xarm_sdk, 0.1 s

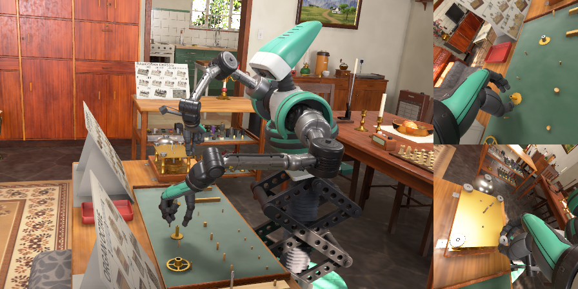R 465 27 117, 0 0 -100, -30 -96 0, 17, tips 16 30 124, 24 62 125, 6 62 125, -10 43 56, -22 42 51. L 528 504 63, 0 0 -100, -81 58 0, 30, tips 15 -24 124, 24 -69 125, 6 -69 125, -10 -40 66, -22 -39 60. Base. Camera 603 1579 595, -15 -95 -27, -99 13 8
right.set_servo_cartesian([465.2, 26.9, 117.3, 179.9, 0.1, -17.2])
right.set_gripper_position(154)
right.move_thumb(15.8, 29.6, 124.1)
right.move_index(24.1, 62.1, 125.4)
right.move_middle(5.9, 61.9, 124.9)
right.move_ring(-10.0, 42.9, 55.6)
right.move_little(-21.8, 41.9, 51.1)
left.set_servo_cartesian([528.0, 504.3, 62.8, -180.0, -0.2, -125.5])
left.set_gripper_position(263)
left.move_thumb(14.6, -24.4, 124.2)
left.move_index(23.7, -69.1, 125.3)
left.move_middle(6.2, -69.0, 124.9)
left.move_ring(-9.6, -40.3, 66.1)
left.move_little(-21.7, -39.3, 59.5)
base.move(0.0, 0.0, 0.0)

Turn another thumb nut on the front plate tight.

right.set_servo_cartesian([464.3, 26.9, 117.9, 179.9, 0.1, -16.9])
right.set_gripper_position(133)
right.move_thumb(15.9, 30.1, 124.1)
right.move_ring(-10.1, 42.7, 55.5)
right.move_little(-21.5, 41.9, 51.2)
left.set_servo_cartesian([527.6, 504.3, 63.0, -180.0, -0.1, -125.5])
left.set_gripper_position(265)
left.move_thumb(14.9, -24.7, 124.3)
left.move_index(23.2, -69.1, 125.5)
left.move_middle(6.2, -68.2, 124.7)
left.move_ring(-9.6, -40.3, 65.8)
left.move_little(-21.6, -39.3, 59.6)
base.move(-0.1, 0.1, 0.0)
